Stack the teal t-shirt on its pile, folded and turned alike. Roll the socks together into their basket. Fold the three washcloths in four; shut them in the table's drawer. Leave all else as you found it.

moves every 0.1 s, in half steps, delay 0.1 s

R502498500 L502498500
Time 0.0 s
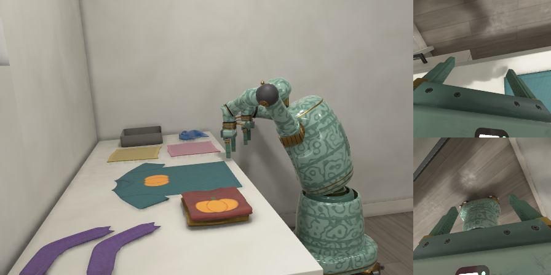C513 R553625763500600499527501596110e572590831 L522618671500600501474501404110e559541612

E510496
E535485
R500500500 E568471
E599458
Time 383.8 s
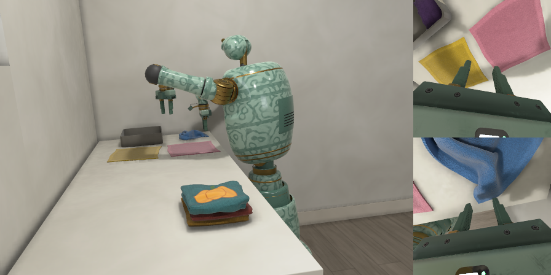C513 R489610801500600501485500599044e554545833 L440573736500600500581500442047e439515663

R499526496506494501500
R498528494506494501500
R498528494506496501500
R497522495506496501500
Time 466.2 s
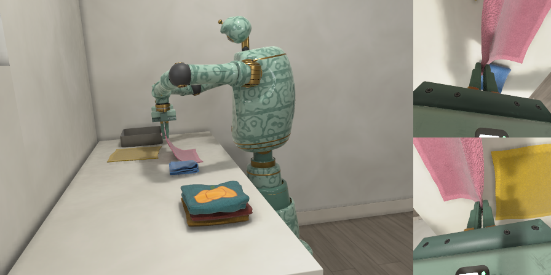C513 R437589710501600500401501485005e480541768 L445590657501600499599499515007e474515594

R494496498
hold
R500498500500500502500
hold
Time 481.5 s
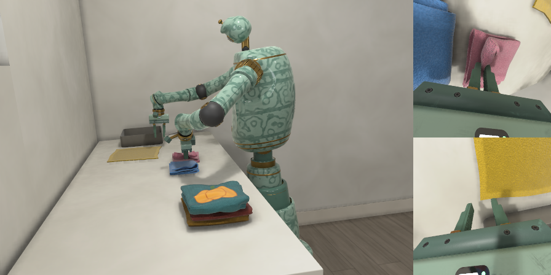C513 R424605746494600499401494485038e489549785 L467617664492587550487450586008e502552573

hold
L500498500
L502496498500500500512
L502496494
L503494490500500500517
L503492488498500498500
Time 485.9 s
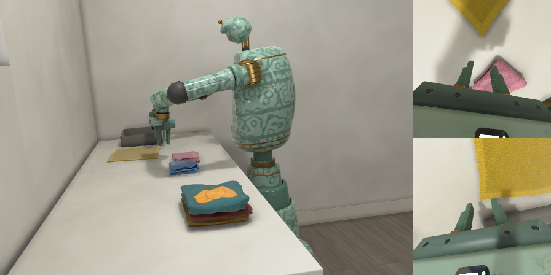C513 R424605746494600499401494485038e489549785 L439603678494600505585502553037e469533610

L461514537492534503500
L461516539494536502500
L463516539494534502500
L470514532494526502500
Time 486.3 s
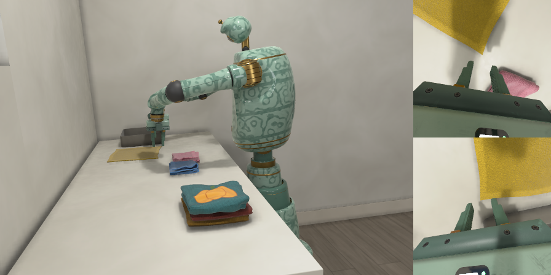C513 R424605746494600499401494485038e489549785 L430606686494600501595505529037e466533623

L480510522496518502500
L491506511498510502500
hold
L500498500
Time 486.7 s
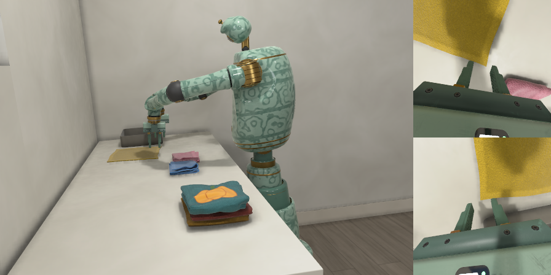C513 R424605746494600499401494485038e489549785 L426609691493600499599507515037e466534632

hold
R500500500 L500500500
R498508500500502500500 L500506500500502500500
R498518498 L500516500
R496530496500504502500 L500526498500504498500
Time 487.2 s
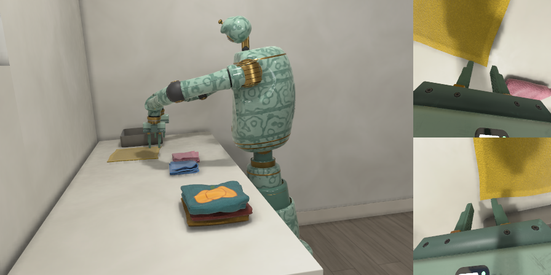C513 R424606746494600499401494485038e489550785 L425609691493600499599507514037e466534632

R494538496500506502500 L500532498
R492540497 L498534498502504500500
R492538497500504502500 L498532500502506502500
R494530496500504502500 L500526498500504500500
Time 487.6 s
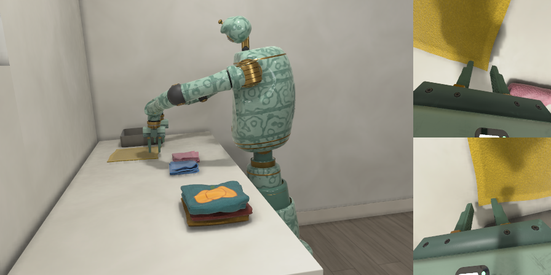C513 R422614746494600499401494488038e489553781 L425616691494600500599506512037e467538634

R498522498 L500516500
L502508500
R500502500 L502502500
hold
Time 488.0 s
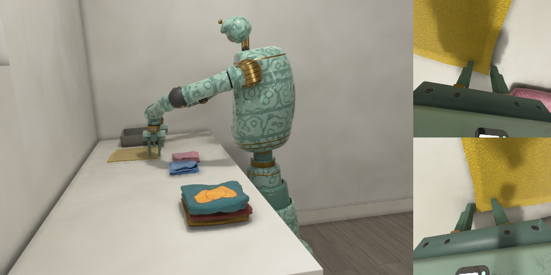C513 R421619745493600499401493490038e489555779 L425620691494600500599506510037e467541635

hold
hold
R502500500500502500500 L500500500
R502502500 L500502500
R500504500 L502504500
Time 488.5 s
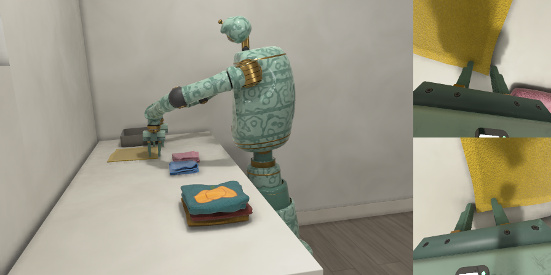C513 R421619745493600499401493491038e489555779 L425620691494600500599506510037e467541635

R500504500 L502504500
R500504500 L500504500
R500504500 L500504500
R502504500 L500504500
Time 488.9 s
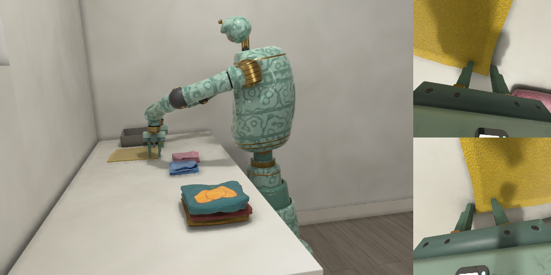C513 R421620745493600500401493491038e489555778 L425621691494600500599506510037e468541635

R502504500 L500504500
R500504500500500500497 L500504500
R500504500 L500504500500502500497
R500504498500500500497 L498504500
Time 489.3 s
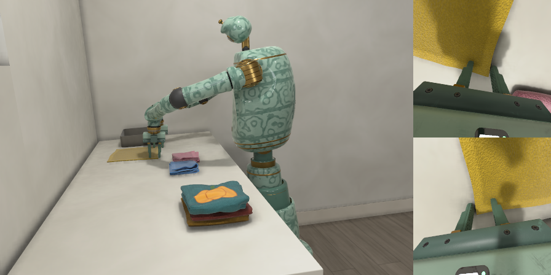C513 R421621745492600499401492491035e489556778 L425622691494600500599506510037e468542636

R498504498500500500494 L496504498500500500493
R496504498 L496504498
R496504500500500498496 L494504498500500502495
R496504500 L494504498
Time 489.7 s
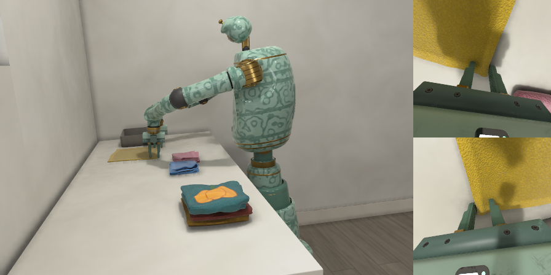C513 R420621745492600499401492491025e489555777 L424622691494600500599506510025e468542637

R496504500500500500496 L494504498500500500496
R494504500 L494504498
R496504500500500498496 L494504498500500500495
R494504498 L494504498
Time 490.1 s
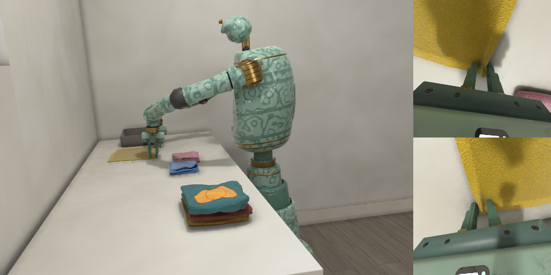C513 R419621745492600499401492491017e488555777 L423622691494600500599506509016e468542637

R494502498500500500496 L496504498500500500496
R494504500 L494506498
R496504500500500500494 L494504498500500500494
R492502501500500500494 L492504499500500500494
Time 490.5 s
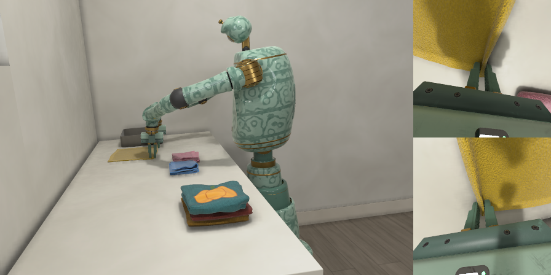C513 R418620745492600499401492491006e487555775 L422622691493600500599507509005e468542638

R490504499 L492504499
L494504498
R498502500
R500502500500500498490 L498504498500500500490
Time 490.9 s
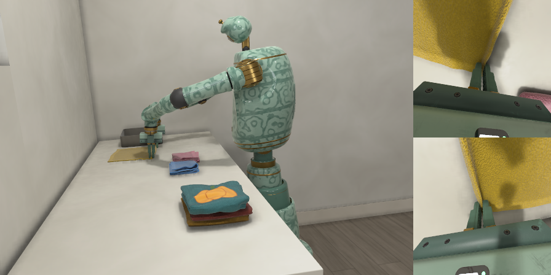C513 R417620745492600499401492491006e487554774 L421622691493600500599507509005e468542639

hold
R500504500 L500506498
hold
hold
R504490504502500498500 L506490502500500498500
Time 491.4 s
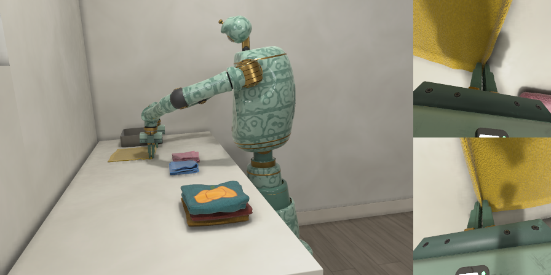C513 R417620745493600499401493491004e486554773 L420622691493600500599507509004e468542639

R511476507502500496500 L512474505500498496500
R519458511502500494500 L521458508500498494500
R527448512501500492500 L529446514499500492500
R533446513501500492500 L535444515499500492500
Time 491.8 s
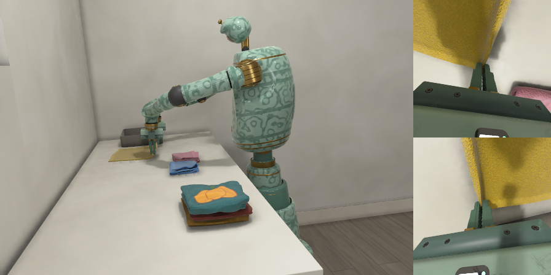C513 R420614746496600500401496491004e487553777 L423616692496600500599504510004e467539637

R535448513501500492500 L537448515499500492500
R537450515500498494500 L541452517
R542452519 L546454518500498498500
R546454520 L550454520
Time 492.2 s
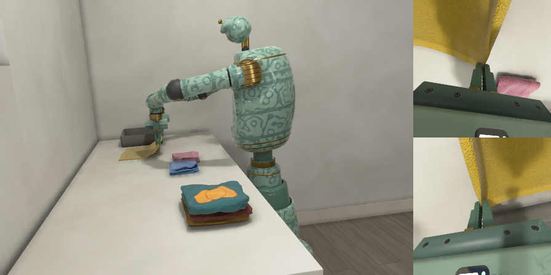C513 R427604749499600500401499490004e489549785 L432605696500600500600500510004e466532635

R550456520 L552456520
R552462520 L556462520500498498500
R554466518 L556468520
R555474516500498498500 L558476517
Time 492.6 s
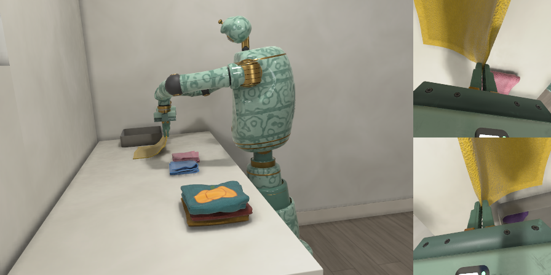C513 R437595753499600500401499490004e494545796 L443596700500600500599500511004e465527633

R557480515 L559482515
R557486513 L561486513
R559488511500498498500 L561490511500498500500
R559492511 L561492511
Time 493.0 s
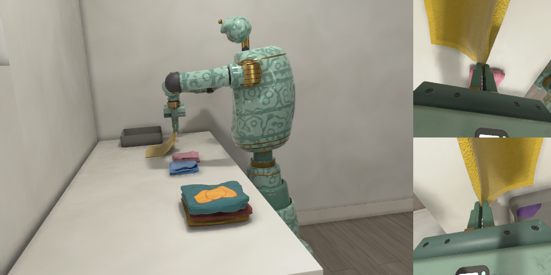C513 R449591756499600501401499489004e501542805 L455593703499600500599501511004e465525633

R561492513 L561492513
R563494513 L563494513500498498500e501510510
R565494511 L565496513
R567496511500498498500 L567498511
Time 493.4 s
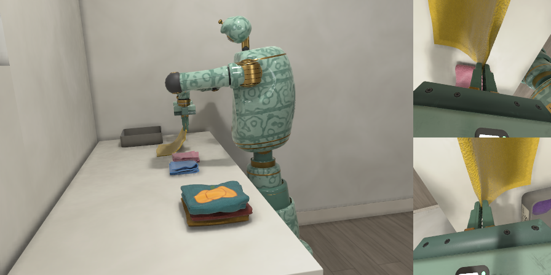C513 R462590759499600501401499488004e508540813 L468591706499600500599501513004e465525634

R565496511 L567496511
R555498508 L555498510
R539498505 L539498505
R518500503 L520500502
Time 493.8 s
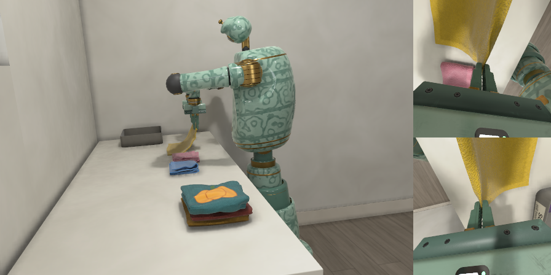C513 R474590761499600501401499487004e517538818 L481591708500600499599501513004e465526638

hold
hold
R502498500
R502498500
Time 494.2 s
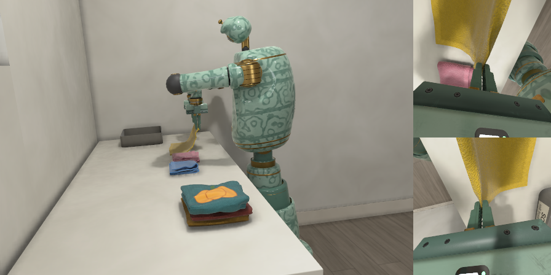C513 R476590761500600501401500487004e518538819 L482591708500600499599500513004e465526639

hold
L500498498500498500500
hold
hold
hold
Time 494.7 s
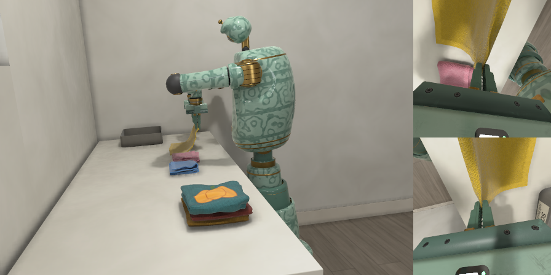C513 R476590761500600501401500487004e518538819 L482591708500600499599500513004e465526638

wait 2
R488500503500498496500 L488500503502500496500
R476502506500498494500 L474502506502500494500
R464504507499500492500 L460504505501500492500
R456506506501500492500 L454506504503500492500
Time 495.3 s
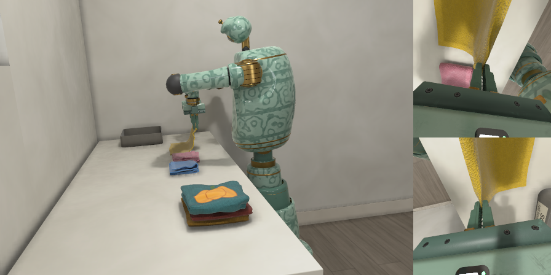C513 R472590762503600500401503487004e517538818 L478591709503600500599497513004e465527638

R454512502501500490500 L454510500503500490500
R456516498503500488500 L456516496503500488500
R457524495503502486500 L455524494503500486500
R459530493503502486500 L457530493503502486500
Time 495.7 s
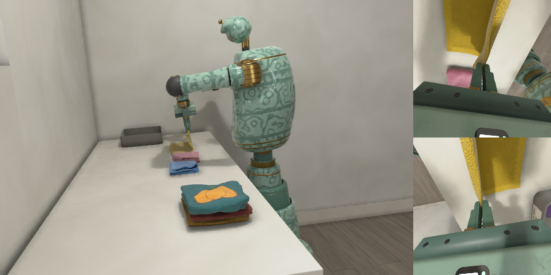C513 R463593762511599501401511487004e509540813 L468594709511599502599489513004e465529636

R461534493503502486500 L461534493501502486500
R463534495503500488500 L465536495501502486500
R465536495503500488500 L465536495503500486500
R467538495503500486500 L465538495503500486500
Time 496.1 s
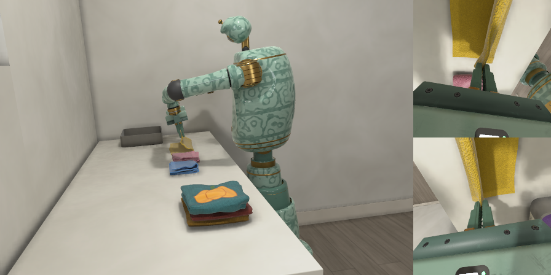C513 R454600761522598502403522488004e500543805 L460602708522598503597478512004e466533637

R469540494503500488500 L469540494501500488500
R474542496501500490500 L474542496501500490500
R478544496502500494500 L476546496502500494500
R482546495 L480548496
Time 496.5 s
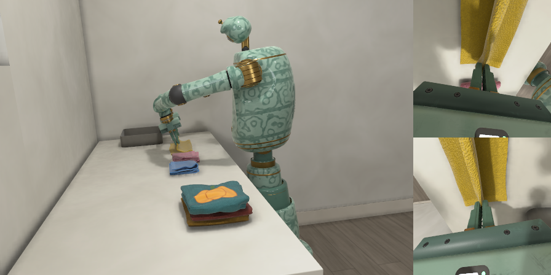C513 R448609760531595503406531489004e494547795 L453611707531595504594469511004e467538641

R488538497 L486538497
R492526499 L492526499
R498512500 L498514500
R500504500
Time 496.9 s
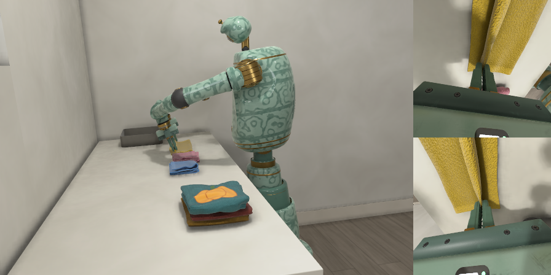C513 R445617759531595503406531489004e492551789 L451618706531595504594469511004e469543645

hold
hold
R500498500500500500510 L498498498500500500510
R498498500500500502514 L498498498498500502514
R494498498500500504500 L494498498498500504500
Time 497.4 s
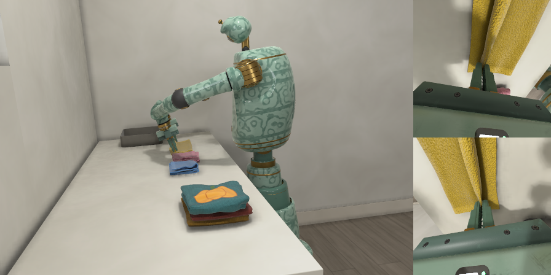C513 R445617759531595503406531489012e492552789 L450618706531595504594469511007e469543645

R492498499500500506512 L492498501500502504512
R490496497498500506500 L490496499500502504500
R488496497498502504505 L488496497498500506505
R484496497498502506500 L484494497499500508500
